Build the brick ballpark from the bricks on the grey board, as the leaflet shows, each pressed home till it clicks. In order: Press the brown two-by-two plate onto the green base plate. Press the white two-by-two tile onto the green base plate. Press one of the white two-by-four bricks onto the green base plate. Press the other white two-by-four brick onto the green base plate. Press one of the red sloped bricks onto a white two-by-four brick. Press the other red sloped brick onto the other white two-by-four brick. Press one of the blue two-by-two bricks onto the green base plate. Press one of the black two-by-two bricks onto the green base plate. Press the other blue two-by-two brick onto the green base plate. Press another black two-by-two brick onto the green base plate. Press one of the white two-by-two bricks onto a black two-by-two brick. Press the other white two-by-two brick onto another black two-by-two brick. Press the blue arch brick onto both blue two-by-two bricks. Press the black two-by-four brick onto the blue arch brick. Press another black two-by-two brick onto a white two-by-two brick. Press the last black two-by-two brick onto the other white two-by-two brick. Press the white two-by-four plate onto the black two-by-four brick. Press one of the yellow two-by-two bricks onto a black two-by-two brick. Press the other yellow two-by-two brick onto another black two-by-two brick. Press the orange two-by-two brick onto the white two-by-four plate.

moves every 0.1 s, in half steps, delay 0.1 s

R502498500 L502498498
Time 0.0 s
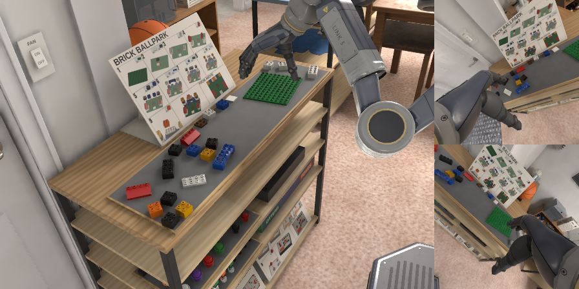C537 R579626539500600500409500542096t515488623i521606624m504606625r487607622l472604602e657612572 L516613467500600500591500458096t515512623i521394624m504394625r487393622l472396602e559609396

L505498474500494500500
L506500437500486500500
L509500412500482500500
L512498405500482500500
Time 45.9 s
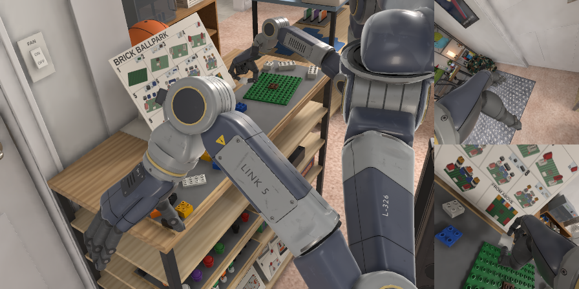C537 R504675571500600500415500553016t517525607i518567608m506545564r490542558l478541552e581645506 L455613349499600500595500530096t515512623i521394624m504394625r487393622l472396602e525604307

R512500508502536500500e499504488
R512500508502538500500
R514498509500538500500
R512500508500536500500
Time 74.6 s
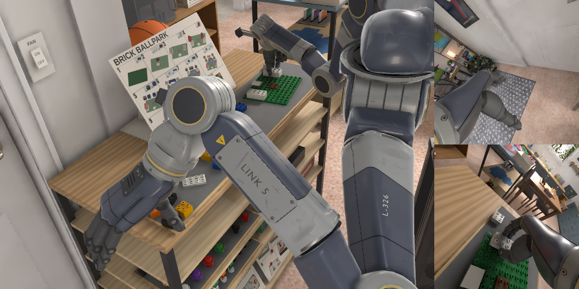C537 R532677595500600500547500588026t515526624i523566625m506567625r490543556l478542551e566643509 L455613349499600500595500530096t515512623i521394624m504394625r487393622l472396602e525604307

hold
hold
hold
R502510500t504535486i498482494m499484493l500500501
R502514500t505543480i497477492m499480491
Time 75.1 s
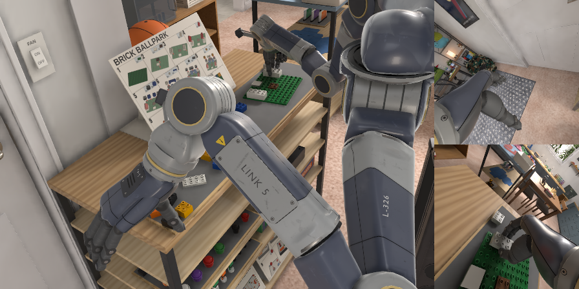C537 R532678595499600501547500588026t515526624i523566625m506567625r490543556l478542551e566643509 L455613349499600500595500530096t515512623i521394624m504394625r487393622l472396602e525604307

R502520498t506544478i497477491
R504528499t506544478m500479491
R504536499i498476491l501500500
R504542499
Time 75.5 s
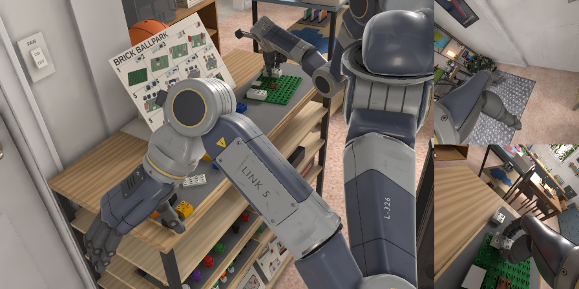C537 R531679595499600502547499588025t514527624i523566625m506567624r490543556l478542551e565643509 L455613348499600500595500531096t515512623i521394624m504394625r487393622l472396602e525604307

R504538499
hold
hold
hold
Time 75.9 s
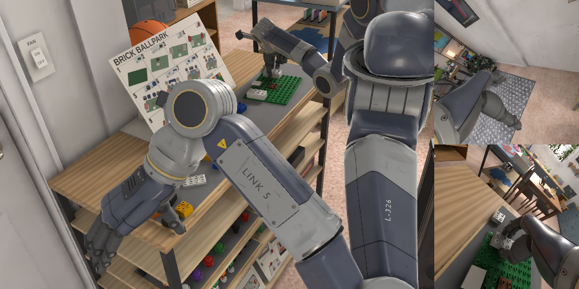C537 R532679595499600502548498588025t514526624i525565625m506566624r490543556l478542551e565643509 L455614348499600500595500531096t515512623i521394624m504394625r487393622l472396602e525604307

R502518498t504535486i496483494m499485494
R502502498t501513497i499494499m500495499
R502502498t500499500i500501500m500501500
R502502498t500498500i501502500m500502500
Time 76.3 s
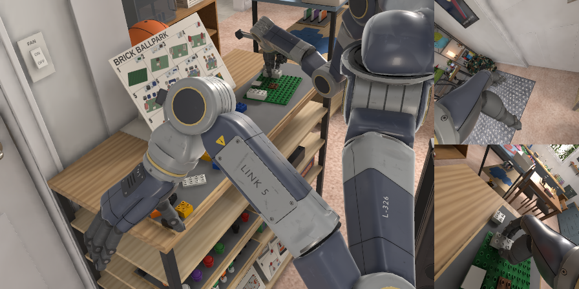C537 R532679595500600501547500588027t514524624i524566625m506566624r490543556l478542551e565643509 L455613349500600500595500530096t515512623i521394624m504394625r487393622l472396602e525604307

Rt500498500i501503500m500503500
Rt500497500i500504500m500504500
Rt501489500i500512500m500513501r500498503l501498502
R502488500t501492500i499510500m500511501r500499503l501497503
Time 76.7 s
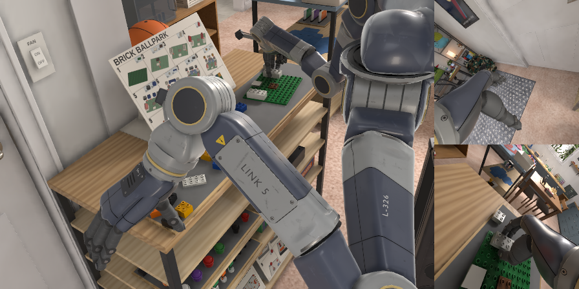C537 R532679595500600500547500588035t514521624i525570625m506571624r490543556l478542551e565643509 L455613349500600500595500530096t515512623i521394624m504394625r487393622l472396602e525604307

R502466500t501487500i499515500m500516501r500498506l500498505
R495456489500492500500t500483500i499518500m500519500l500499504
R481464469500478500500t500482500i499518500m500518500
R463478445500468500500m500509500r500500502l501500502
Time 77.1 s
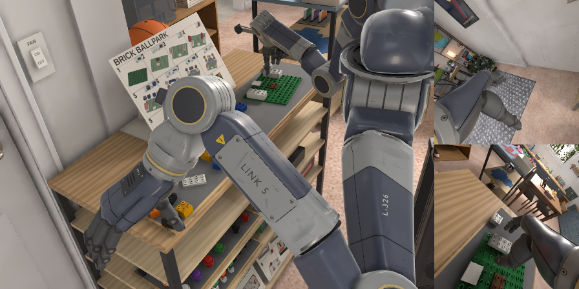C537 R530673593500600500543500590075t515503624i524591626m506593625r490541562l478539557e565643509 L455613349499600500595500530096t515512623i521394624m504394625r487393622l472396602e525604307

R449484425500462500500r500500502
R442488415500462500500i500501500r500500502l500500502e514516462
R439492411500462500500r500500502
R440494413498464500500
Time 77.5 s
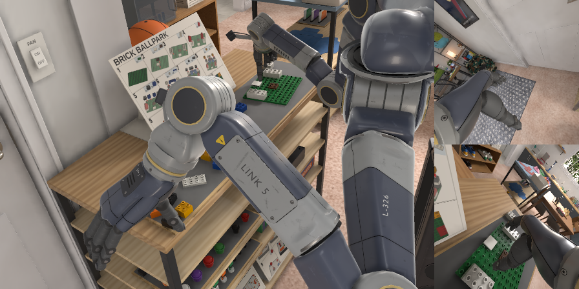C537 R519669577500600501517499599089t515495624i523599625m506599625r490541564l479539559e568647501 L455613349500600500595500531096t515512623i521394624m504394625r487393622l472396602e525604307

R440496413498464500500r500499501
R439496411500462500500r500499501
R439496411500462500500
R440496413498462500500
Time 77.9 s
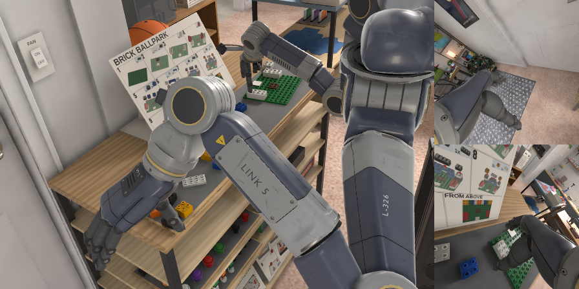C537 R505668557500600501488499599089t515495624i524599625m506599625r490540566l478539559e569649493 L455613349500600500595500530096t515512623i521394624m504394625r487393622l472396602e525604307

R440498413498462500500
R440498413500462500500
R440498413500464500500
R440498413498464500500e490498508
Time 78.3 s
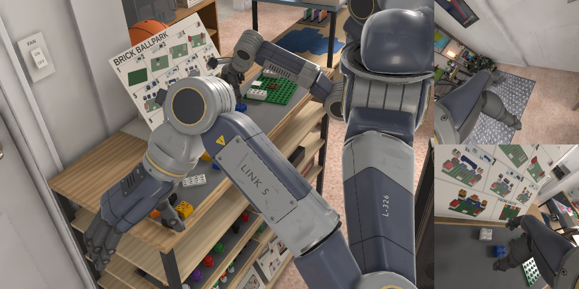C537 R491668538500600501460499592089t515495624i524599625m506599625r490540566l478539559e569650490 L455613349500600500595500530096t515512623i521394624m504394625r487393622l472396602e525604307

R440498413498462500500e487496513
R440500413498462500500
R440500413498462500500
R440500413500462500500
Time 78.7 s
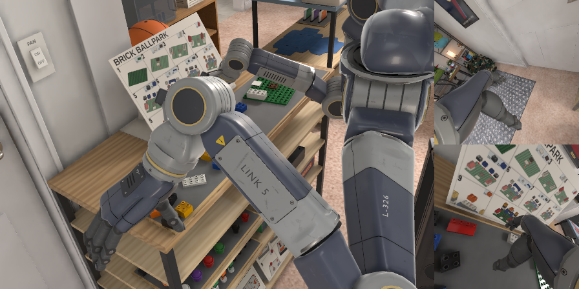C537 R477668518501600500436500577089t515495624i524599625m506599625r490540566l478539559e566649491 L455613349500600500595500530096t515512623i521394624m504394625r487393622l472396602e525604307

R440500413500464502500
R440500413498464502500
R440500413498462500500
R440500413500462500500e449480520
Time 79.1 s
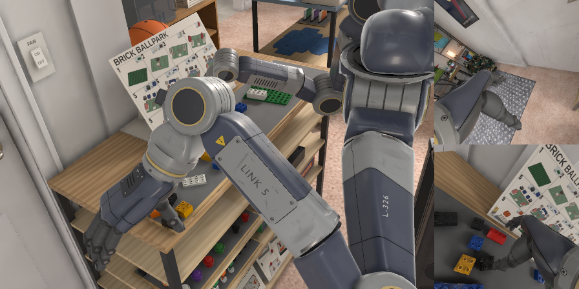C537 R463668499500600500417500556089t515495624i524599625m506599625r490540566l478539559e559647494 L455613348499600500595500530096t515512623i521394624m504394625r487393622l472396602e525604307

R440500413500462500500
R440500415498464500500
R440500413498464502500
R440502413498462502500
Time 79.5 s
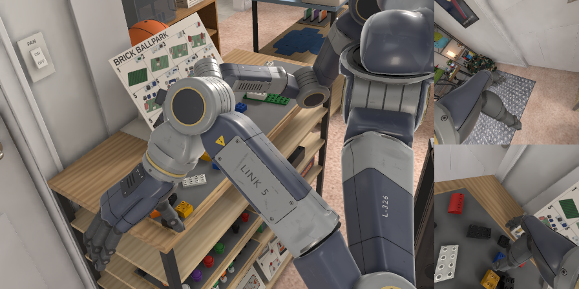C537 R450668480501600500405501531089t515495624i524599625m506599625r490540566l478539559e547642497 L455613349500600500595500530096t515512623i521394624m504394625r487393622l472396602e525604307

R442504415498462502500
R442504415498462502500
R440504415498462500500
R446504424498464500500e440454479
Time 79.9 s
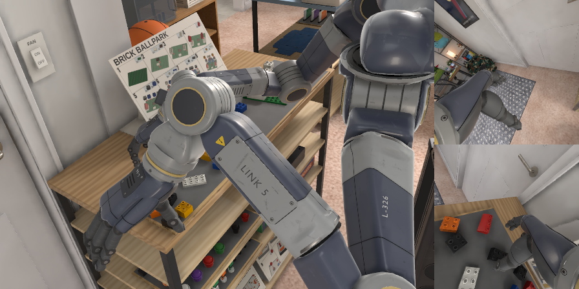C537 R436670460501600501400501502089t515495624i524599625m506599625r490540566l478539559e533635494 L455613348499600500595500530096t515512623i521394624m504394625r487393622l472396602e525604307

R455506436498464502500e450460478
R467510454498472502500e465472479
R482516475
R494514491
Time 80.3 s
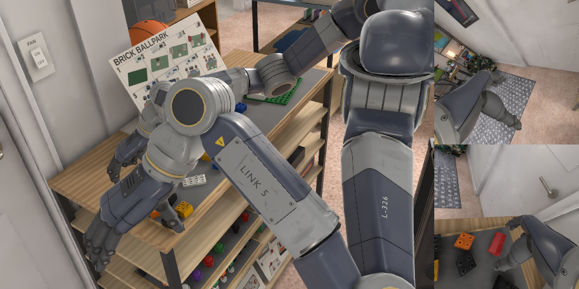C537 R427672447501600500402501479089t515495624i524599625m506599625r490540566l478539559e522627489 L455614348500600500595500531096t515512623i521394624m504394625r487393622l472396602e525604307

R500506500500500502500
hold
R502500502
hold
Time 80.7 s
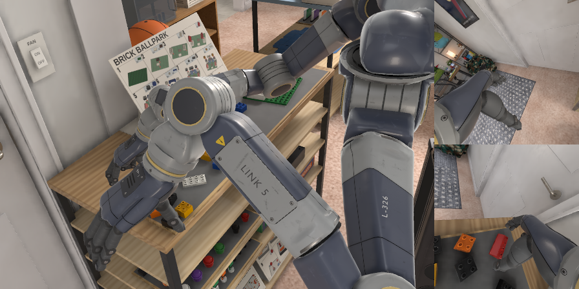C537 R426673446500600501402500479089t515495624i524599625m506598625r490540566l478539559e522627488 L455613349499600500595500530096t515512623i521394624m504394625r487393622l472396602e525604307

hold
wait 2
R503498503
hold
R505498503
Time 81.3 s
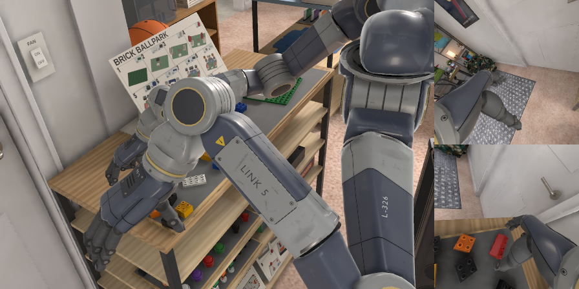C537 R426673446500600501402500479089t515495624i524599625m506598625r490540566l478539559e521627488 L455613348500600500595500530096t515512623i521394624m504394625r487393622l472396602e525604307

hold
hold
R501510504498500500500t500505500i500496500m500496500
R500522508t500506500i500495500
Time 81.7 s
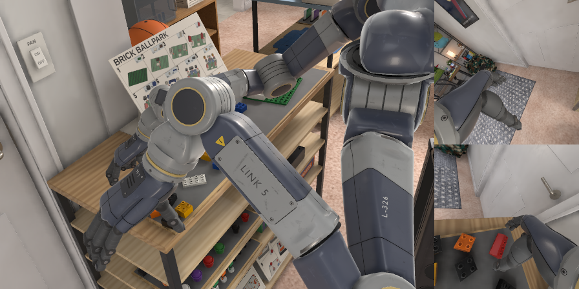C537 R426673447500600500402500479089t515495624i524599625m506598626r490540566l478539559e522627488 L455613348500600500595500530096t515512623i521394624m504394625r487393622l472396602e525604307

R501530506t500506500i500496500m500495500
R502530502t500506500i500496500m500495500
R502524502t500506500i500496500m500495500
R504514501t500506500i500496500m500495500
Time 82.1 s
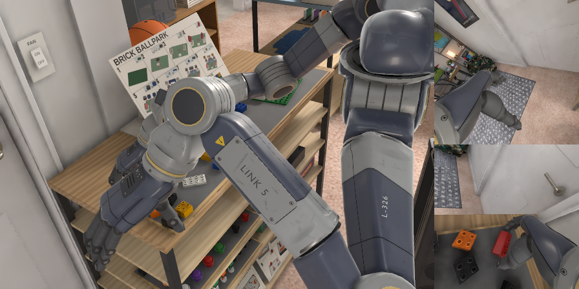C537 R426680447500600500402500479074t515503624i523592626m506592625r490540566l478539559e522628487 L455613348500600500595500530096t515512623i521394624m504394625r487393622l472396602e525604307

R504506501t500505500i500496500m500495500
Rt500505500i500496500m500495500
Rt500505500i500496500m500495500
Rt500505500i500496500m500495500
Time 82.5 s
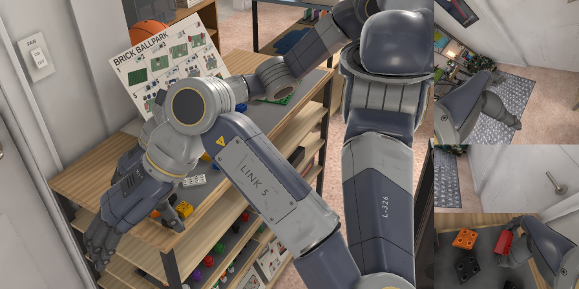C537 R426682448500600500402500479063t515509624i523587626m506586626r490540566l478539559e523628487 L455613348500600500595500530096t515512623i521394624m504394625r487393622l472396602e525604307

Rt500499500i500496500m500500499
Rt500501500i501500500m500499500
Rt500511500i500497500m500495499r500500499
Rt501521498i499493500m500490499r500500497l501501498
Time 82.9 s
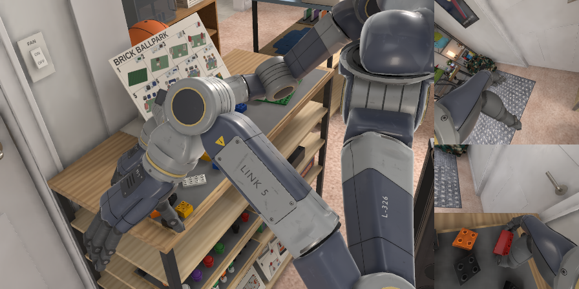C537 R426682447500600500402500479062t515508624i524585626m506585625r490540566l478539559e523628487 L455613348500600500595500530096t515512623i521394624m504394625r487393622l472396602e525604307

Rt502527496i499488499m500487498
Rt501525496r500500497l501501497
Rt501525496i499487499m500486497r500500497
Rr500500497l500500498
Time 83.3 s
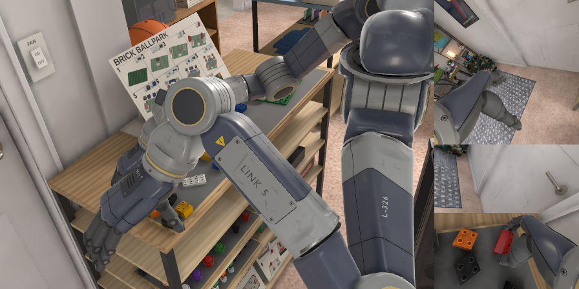C537 R426681447500600500402500479058t515512624i524585625m506585625r490540562l479540556e523628487 L455613348500600500595500530096t515512623i521394624m504394625r487393622l472396602e525604307

R502494502r500500497l500500498
R508472508500504500500
R515448519500508500500r500501497l500501498
R532438542500510500500
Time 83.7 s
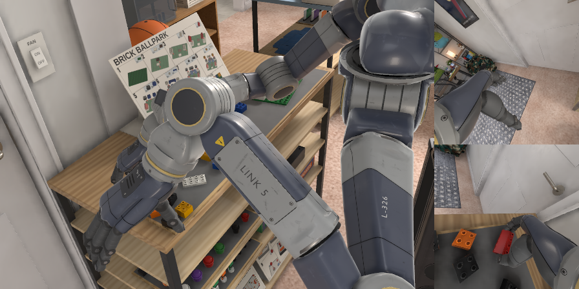C537 R427677448500600500402500481058t515511624i523585625m506584625r490540559l479540554e523628488 L455613348500600500595500530096t515512623i521394624m504394625r487393622l472396602e525604307

R547440563500510500500l500501498
R558452577500512500500r499501498l500501498e547524547
R562462585500512498500
R562470587500512498500
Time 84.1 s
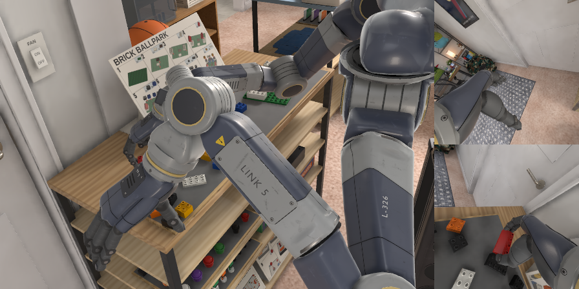C537 R437666462499600500401499490058t515511624i523585625m506584625r490541557l478541551e531633496 L455613349500600500595500530096t515512623i521394624m504394625r487393622l472396602e525604307

R562474587500512498500r500502499
R565478588500512498500
R565482588500512498500
R565486588502510498500
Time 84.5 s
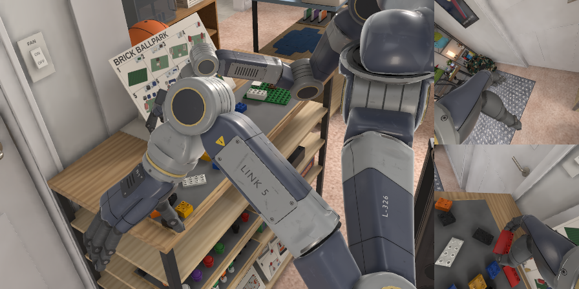C537 R450660481500600499400500499058t515511624i523585625m506584625r490543556l478542551e544639502 L455613348500600500595500530096t515512623i521394624m504394625r487393622l472396602e525604307

R565488590502510500500
R565490590500512500500e555516506
R565492590500512498500
R567494590500512498500
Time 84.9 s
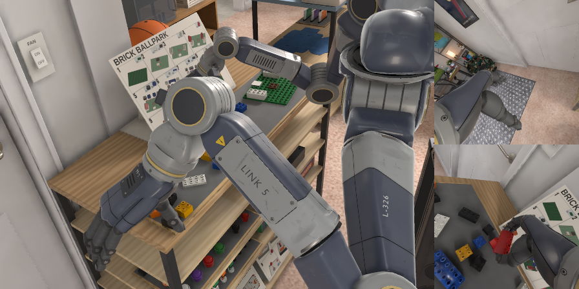C537 R464658500499600500400499508058t515511624i523585625m506584625r490543556l478542551e557644503 L455613348500600500595500530096t515512623i521394624m504394625r487393622l472396602e525604307

R565494588500512498500
R565494588500512498500
R565496588502512498500
R565498588502512500500
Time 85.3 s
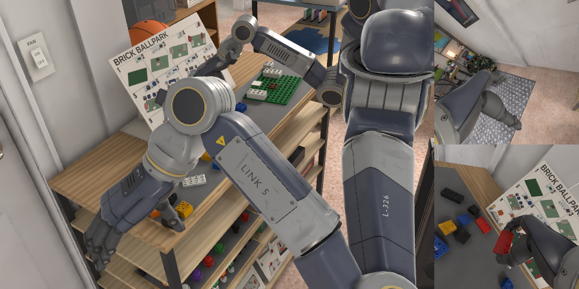C537 R478656520500600499401500517058t515511624i523585625m506584625r490543556l478542551e566646501 L455613349500600500595500530096t515512623i521394624m504394625r487393622l472396602e525604307

R565500588500512500500
R565500590500512500500
R565502588500510500500e521496514
R565504588500510498500
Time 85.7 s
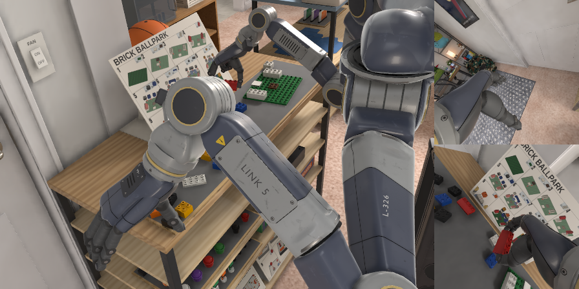C537 R492657539499600500403500525058t515511624i523585625m506584625r490543556l478542551e571647500 L455613349500600500595500530096t515512623i521394624m504394625r487393622l472396602e525604307

R565504588500512498500
R565506588500512500500
R565508588502512500500
R565510588502512500500
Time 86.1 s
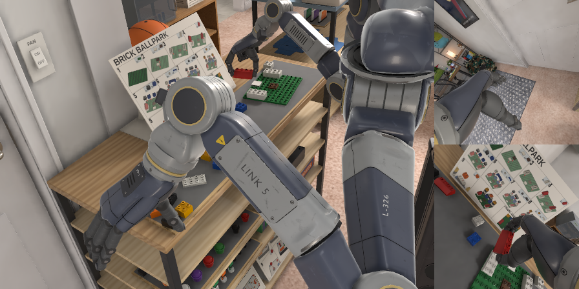C537 R505658559500600499406500534058t515511624i523585625m506584625r490543556l478542551e575646504 L455613349500600500595500530096t515512623i521394624m504394625r487393622l472396602e525604307

R564512586500512500500
R562514587500512500500
R562518585502510500500e518482533
R561524583
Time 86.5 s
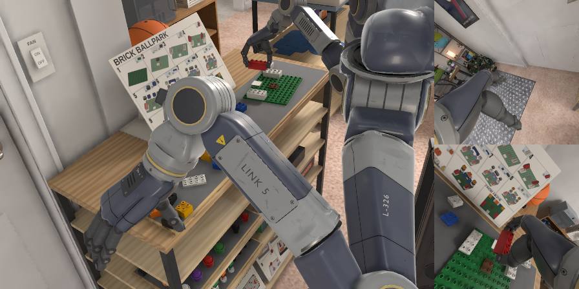C537 R519661578500600499409500542058t515511624i523584625m506584625r490543556l478542551e577643509 L455613349499600500595500530096t515512623i521394624m504394625r487393622l472396602e525604307

R558530577
R546534561
R534538544
R520534524
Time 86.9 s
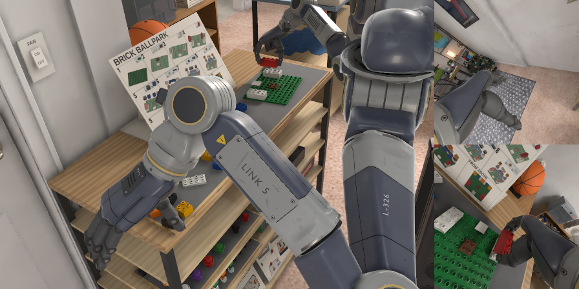C537 R530668593500600500410500543058t515511624i523584625m506584625r490543556l478542551e581639516 L455613349499600500595501530096t515512623i521394624m504394625r487393622l472396602e525604307

R508526507
R502512500
R502504498t502526496
hold
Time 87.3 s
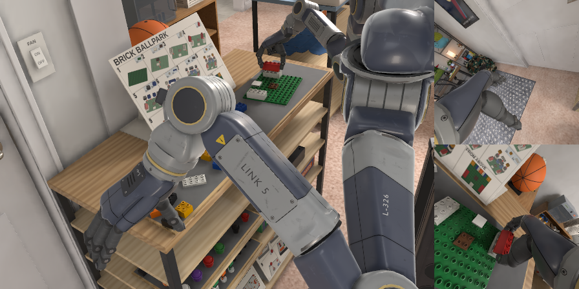C537 R531673595500600500410500543058t515511624i523584625m506584625r490543556l478542551e581639517 L455613349500600500595500530096t515512623i521394624m504394625r487393622l472396602e525604307

hold
R502498500
hold
R502498498
hold
R502498498498500500500
hold
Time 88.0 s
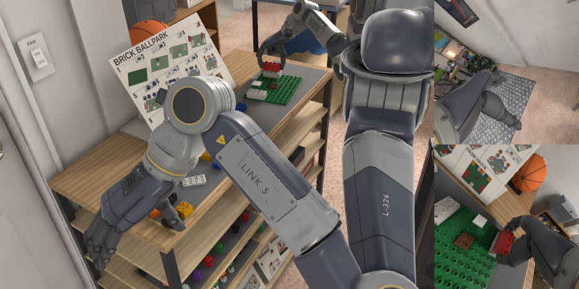C537 R532673595500600500410500543058t515511625i523584625m506584625r490543556l478542551e581639516 L455613349499600500595500530096t515512623i521394624m504394625r487393622l472396602e525604307

hold
hold
R502502500
R504504499
R503506497
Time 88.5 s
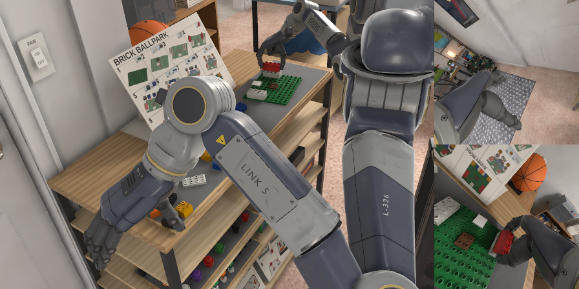C537 R532673595500600499410500543058t515511625i523585625m506584625r490543556l478542551e581639517 L455613349499600500595500530096t515512623i521394624m504394625r487393622l472396602e525604307

R503506497
R502506500
R502506500
hold
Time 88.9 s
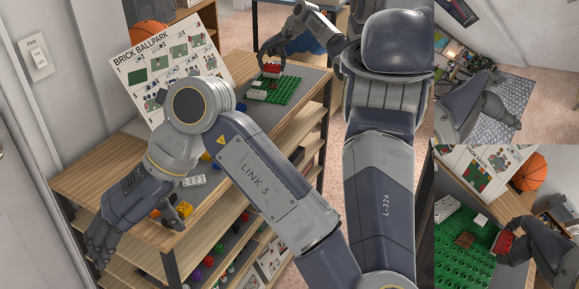C537 R532674595500600499410500543058t515511625i524584625m506584625r490543556l478542551e581639516 L455613349499600500595500530096t515512623i521394624m504394625r487393622l472396602e525604307

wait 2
R502510500t504538490i499481498m499480496r500500501
R502514500t505547485i498476497m499476494
R502520500t505548484i498476496m499475494
R502528500t505549483i498474496m499474493
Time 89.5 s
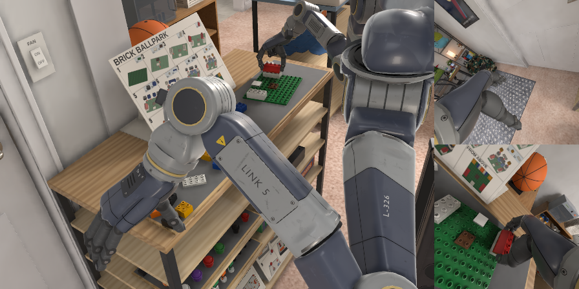C537 R532675595500600500410500543057t516512624i524584625m506584625r490543556l478542551e581639516 L455613348499600500595500530096t515512623i521394624m504394625r487393622l472396602e525604307

R502536500498500498500r500500499
R502542500497500495500
R502538500
hold
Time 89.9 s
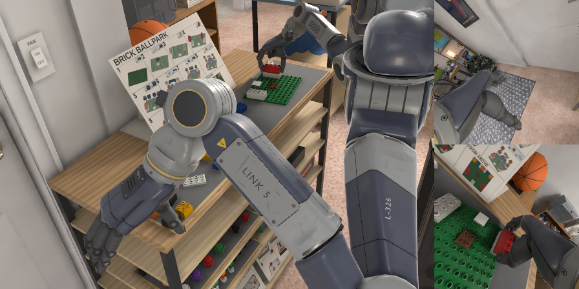C537 R532676595500600501410500543057t516512624i524584625m506583625r490543556l478542551e580639516 L455614348499600500595500530096t515512623i521394624m504394625r487393622l472396602e525604307

hold
R502518500t503538490i499481498m500481496
R502504500t500514499i500494500m500493500
R502502500t500499500i500501500m500501500
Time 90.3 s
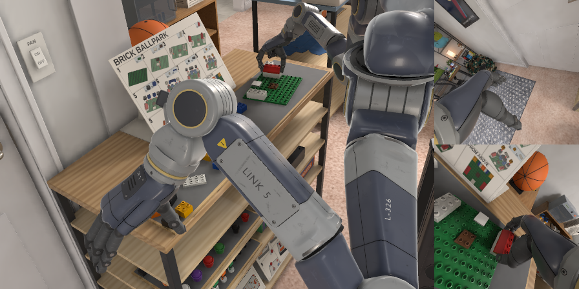C537 R532676595501600500410501543057t516512624i524584625m506583624r490543556l478542551e580639516 L455614348499600500595500531096t515512623i521394624m504394625r487393622l472396602e525604307

R503502497t500498500i500502500m500502500
Rt500498500i500504500m500503500
Rt500497500i500504500m500504500
Rt500489499i500512500m500512500r500498504l500499504
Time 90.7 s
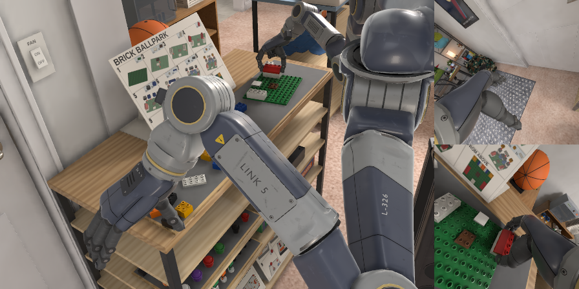C537 R532676595502600499410502543063t516508624i524587625m506586625r490543556l478542551e580639516 L455613349500600500595500530096t515512623i521394624m504394625r487393622l472396602e525604307

Rt499489500m500513500r500499504l500499503
R500494500t499498500i499500500m500502500r500498507l501498506
R500472500t499504500i500493500m500494500l500499503
R499454496500504500500t500505500r500500503l500500503
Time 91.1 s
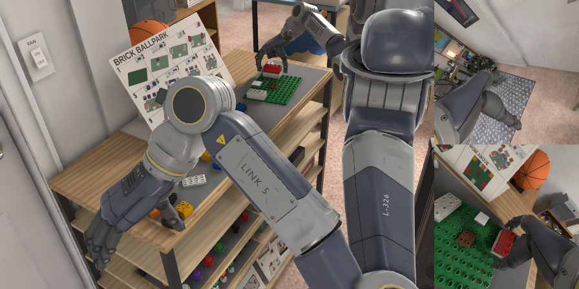C537 R532676595502600499410502543084t515498624i524596626m506597625r490541560l478540555e580639516 L455613349499600500595501530096t515512623i521394624m504394625r487393622l472396602e525604307

R490456484500514502500m500496500r500500502l500500502
R477466468500524502500r500500502
R460478448500532500500
R446486432500536500500r500500502l501500501
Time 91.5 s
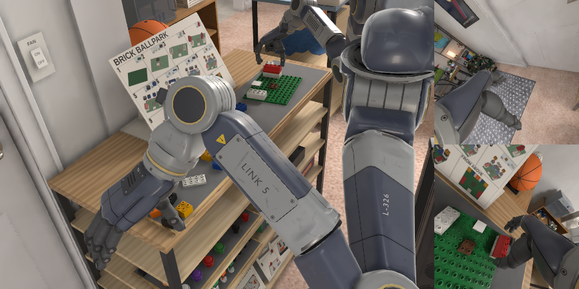C537 R529667591501600499414501551072t515503624i524590625m506590625r490541565l478540558e580641514 L455613349499600500595501530096t515512623i521394624m504394625r487393622l472396602e525604307

R441492427500538500500r500500501e486526448
R441492427500538500500e488520454
R443494427500538502500e485518458
R443496427500538502500
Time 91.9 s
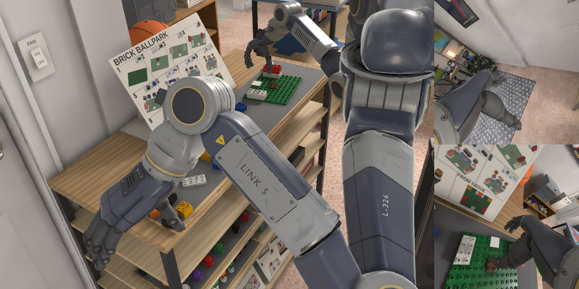C537 R517665576501600499432501573072t515503624i524590625m506590625r490540566l479539559e576646503 L455613349500600500595500531096t515512623i521394624m504394625r487393622l472396602e525604307

R443498427500538500500
R441498429500538500500
R441500429500538500500
R443500429500538500500
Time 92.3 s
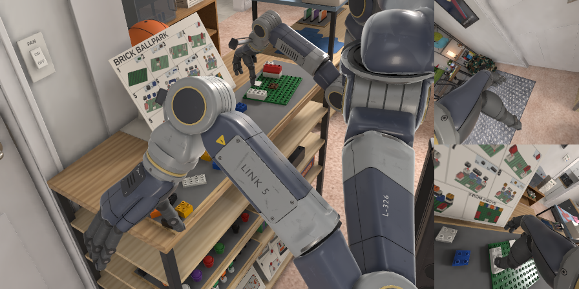C537 R503664560500600499456501590072t515503624i524590625m506590625r490540566l479539559e572649497 L455613349499600500595500530096t515512623i521394624m504394625r487393622l472396602e525604307

R443500427500536502500
R441500427500536502500
R441502429498538500500
R443504429498538500500e435476519
